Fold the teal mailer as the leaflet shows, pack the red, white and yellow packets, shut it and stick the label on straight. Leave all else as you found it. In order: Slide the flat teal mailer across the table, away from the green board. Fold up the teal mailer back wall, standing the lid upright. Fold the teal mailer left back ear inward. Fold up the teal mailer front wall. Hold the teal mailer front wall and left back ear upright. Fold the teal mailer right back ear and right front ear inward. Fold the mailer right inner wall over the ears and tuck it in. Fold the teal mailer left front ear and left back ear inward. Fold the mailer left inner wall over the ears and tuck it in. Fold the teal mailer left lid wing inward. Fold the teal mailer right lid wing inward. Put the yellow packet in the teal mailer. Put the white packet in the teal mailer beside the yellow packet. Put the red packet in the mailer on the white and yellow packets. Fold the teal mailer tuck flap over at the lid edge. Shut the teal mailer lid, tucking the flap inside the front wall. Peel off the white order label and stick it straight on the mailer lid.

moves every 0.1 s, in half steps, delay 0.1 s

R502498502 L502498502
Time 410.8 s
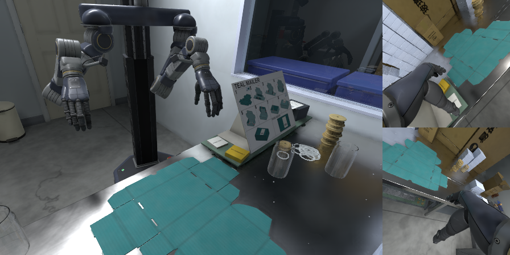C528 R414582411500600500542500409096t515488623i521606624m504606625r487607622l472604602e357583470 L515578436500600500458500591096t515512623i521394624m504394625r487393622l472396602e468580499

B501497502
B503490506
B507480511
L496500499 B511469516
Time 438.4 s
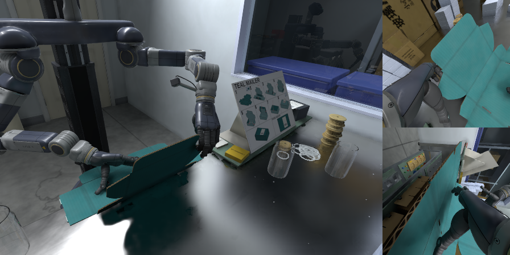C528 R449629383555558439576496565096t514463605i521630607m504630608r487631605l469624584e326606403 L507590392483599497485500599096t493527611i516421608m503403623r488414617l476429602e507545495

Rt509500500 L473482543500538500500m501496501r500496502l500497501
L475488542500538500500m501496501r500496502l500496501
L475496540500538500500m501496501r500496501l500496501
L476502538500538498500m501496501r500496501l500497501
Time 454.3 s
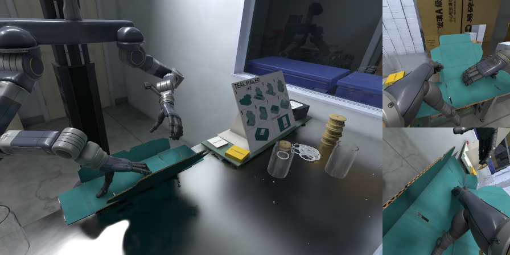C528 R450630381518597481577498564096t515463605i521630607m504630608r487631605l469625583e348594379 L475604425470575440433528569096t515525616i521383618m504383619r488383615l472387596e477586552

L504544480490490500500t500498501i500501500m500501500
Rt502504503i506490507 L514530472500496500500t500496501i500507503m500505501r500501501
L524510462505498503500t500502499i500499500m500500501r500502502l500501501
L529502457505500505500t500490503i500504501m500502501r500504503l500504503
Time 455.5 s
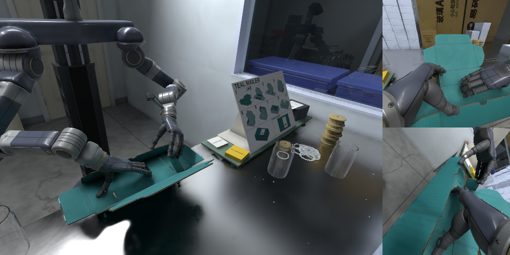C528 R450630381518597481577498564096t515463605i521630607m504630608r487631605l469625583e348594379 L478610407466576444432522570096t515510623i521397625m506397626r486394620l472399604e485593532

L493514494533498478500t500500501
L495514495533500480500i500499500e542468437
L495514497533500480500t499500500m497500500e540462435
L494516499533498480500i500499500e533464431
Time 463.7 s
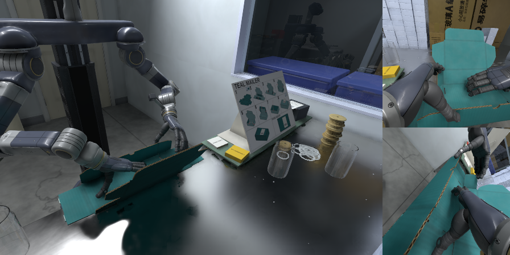C528 R450630381518597482577498564096t515463605i521630607m504630608r487631605l469625583e348594379 L481611413469569435425525562096t514522618i521387620m504386621r488386617l471389597e474598540

L472494478506516501500t501496502
Ri505493506 L474502487514512493500t501497501
L486506491522504484500t501497501e534486462
L491508492527500479500e536484452
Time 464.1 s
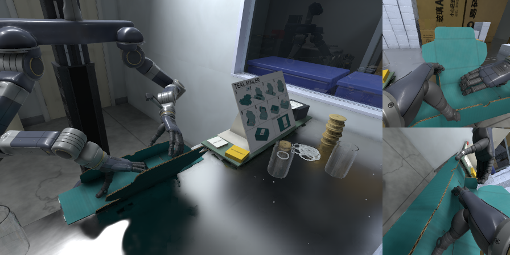C528 R450630381518597482577498564096t515463605i521630607m504630608r487631605l469625583e348594379 L476610409466576444432521570096t515520619i521387620m504386621r488385617l471389597e482594534

Rt503501501 L495510495529500479500
Ri505492505 L495510495531498480500r500501501
L495510495531498478500
L495510495531498478500m498501500
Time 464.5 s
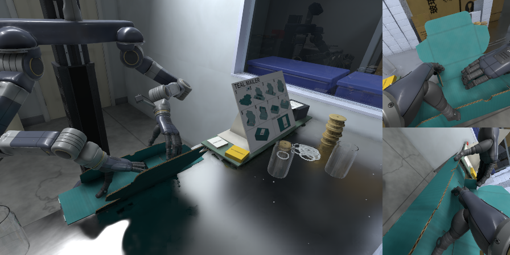C528 R450630381518597482577498564096t515463605i521630607m504630608r487631605l469625583e348594379 L476612408479590463434516574096t516519619i521387620m505385621r487385617l471389597e491590522

L496512497531500480500t499498501
L496516499531500480500m498502500e527462430
L496520501533502480500
L493524503531502486500
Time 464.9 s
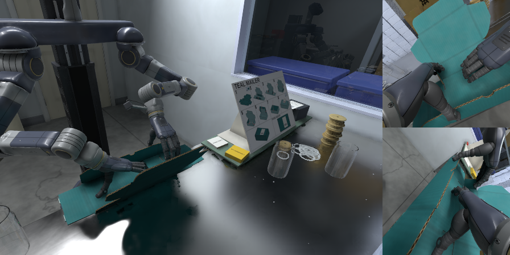C528 R450630381518597482577498564096t515463605i521630607m504630608r487631605l469625583e348594379 L475615408495599484436509576096t516520619i521387620m505385621r486385617l471389597e498583507

L491526504529502496500t499497501m498502501r503502500
L488526510525502505500m498502501
L482526517522502513500
L479524520520500514500r504502501
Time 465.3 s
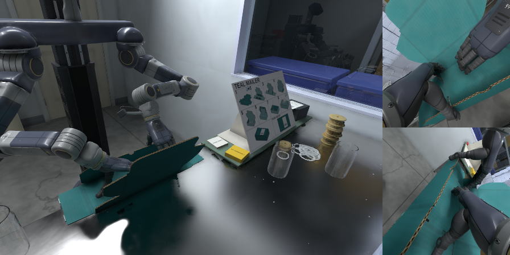C528 R450630381518597482577498564096t515463605i521630607m504630608r487631605l469625583e348594379 L473619411497600505437494578096t515519619i521387620m504387621r485386617l471389597e499578496

L480522518516500513500r505502501
Ri505493504 L487516512t500499500
hold
Lt501499500r504501500
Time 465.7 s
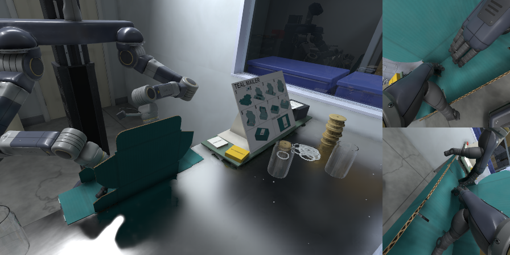C528 R450630381518597482577498564096t515463605i521630607m504630608r487631605l469625583e348594379 L470622414490599513438484577096t514518619i521387620m504387621r487386618l471389597e498579495

Rt502502501 L498506502t501500500
hold
L495508505t501501500r504501500
L493510507m499500501
Ri505493505 L495516505r505501501e499500504
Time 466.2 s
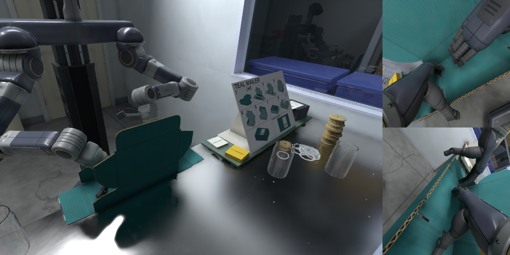C528 R450630381518597482577498564096t515463605i521630606m504630608r487631605l469625583e348594379 L470622414490599513438484577096t515518619i521387620m504387621r487386617l471389597e498580495

L497520504
L500524502502500502500t501500500
Ri505492506 L498530502m498502500
Rt503501501
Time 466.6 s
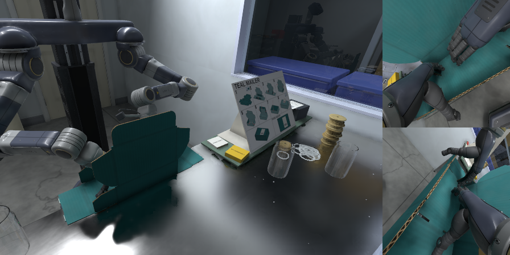C528 R450630381518597481577498564096t514463605i521630606m504630608r487631605l469625583e348594379 L469624415491599512438485577096t515519619i521387620m504386621r488386618l471389597e498580496

Ri506492506 Lr503500499
Lm498502502r503499499
hold
R497514504t502505505i503491507m500496504r500496504l501497504 Lm498502503
R495490505t501512511i501486511m500488510r500488510l503490511 Lr503498499
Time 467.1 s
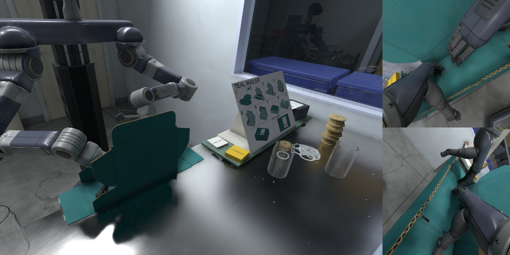C528 R450630381518597481577498564096t514463605i521630607m504630608r487631605l469625583e348594379 L469624414492599510437487577096t516519619i521387620m504386620r488387618l471389597e498580496

R488462508t501513511m500488510r500488510 Lt500501500
R470436506499500504500i500487509m500487509r500488508l502490509 L499524504
R448422504503504505500t500506504m500494504r500494504l500495504e467470483 Lr503497499
R440422502505506505500t500504503m500496502r500496502l500496503 Lm498501503
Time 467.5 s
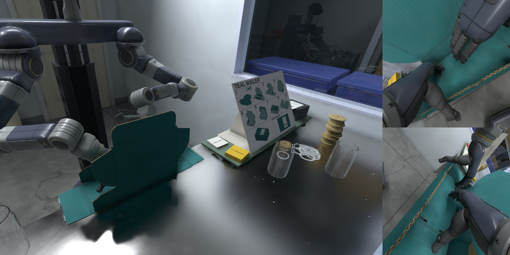C528 R447622382516597481577500564096t515475616i521616618m504617619r487618615l472614595e347591377 L469624414492599510437487577096t515520619i521387620m504387620r488388618l471389597e498580496

R447432501507508506500t500504503l500499501 Lt500499500r503496498
R464456497509518506500t500505502i500494502m500496501
R480478490509530508500t500495496i500499500m500499500 Lm499501503
R486490489511534508500t500501500
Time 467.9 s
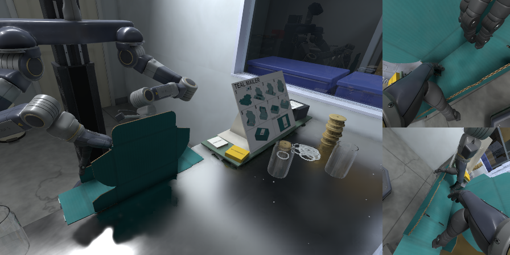C528 R435608382511598485582499557096t515481620i521611621m504613621r487614617l472611597e340587375 L469624414493599510437488577096t515520619i521387620m504387621r488387618l471389597e498580496

R488492489511534506500t500501500i500503499m500502500
R486490489509534506500t502502501e488492498 Lr503495497
R486490489509534508500t501500500
R486490489511534508500t500499500
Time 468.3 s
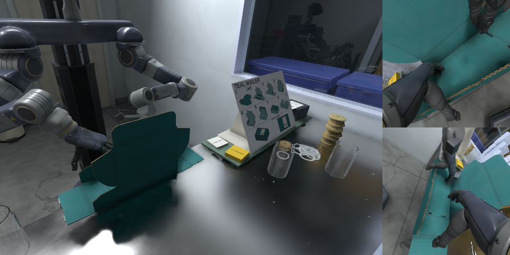C528 R431605380503600491594501534096t515481619i521613620m504614622r487614617l472611598e337586375 L469624414493599510437488577096t515520619i521387620m504387621r488387618l471389597e498581496

R486490489511534506500t499500500 Lr503494497
R482492488511534506500
R482492490511534508500 Lm499500503
R482492490511532508500 Lt500499501
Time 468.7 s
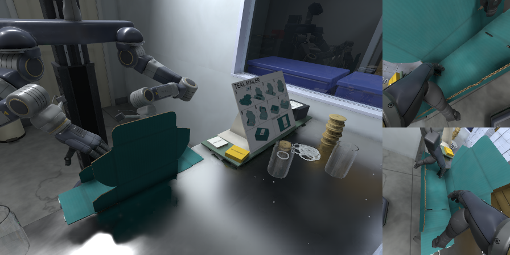C528 R427603378496600499600504508096t515481619i521613620m504614622r487614617l472611598e335585375 L469624414493599510437488577096t515520619i521387620m504387621r488387618l471389597e498581496

R482492490509532506500 Lr503493497
R486496489509534508500e493490496
R490500490510534510500
R492502488510534510500
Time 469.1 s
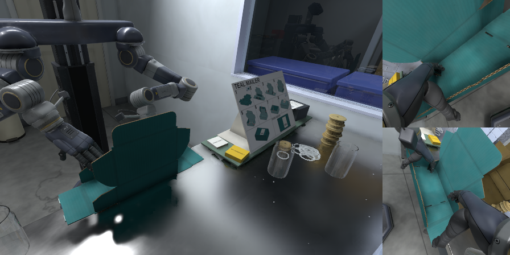C528 R423601376491599509598510483096t515481619i521613620m504614622r487614617l472611598e334584375 L469624414493599510437488577096t515520619i521387620m504386621r487386618l471389597e498581496

R494502489509534508500
R497504487508532510500 Lm498500503
R497504487510532510500
R499504485510534510500
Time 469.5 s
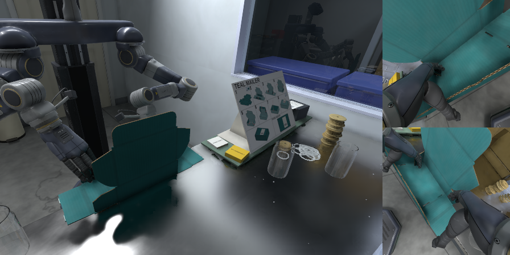C528 R421601374488597519589519459096t515481619i521613620m504614622r487614617l472611598e335583374 L469624414493599510437488577096t515520619i521387620m504386621r487386618l471389597e498580496

R499502484508534510500
R501502484508532510500e513486488 Lt501498500r504494497
R504502482510532510500e517484487
R506502483510532510500e518488490
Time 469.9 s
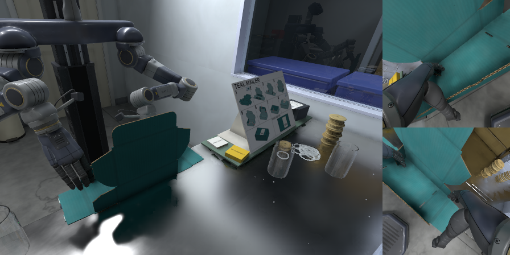C528 R421602371487595529574529439096t515481619i521613620m504614622r487614617l472611598e338581372 L469624414493599510437488577096t515519619i521387620m504386621r487386618l471389597e498580496

R504502482509530508500e516490491
R502502490505518505500e509496496 Lt500501500
Lm498499502
hold
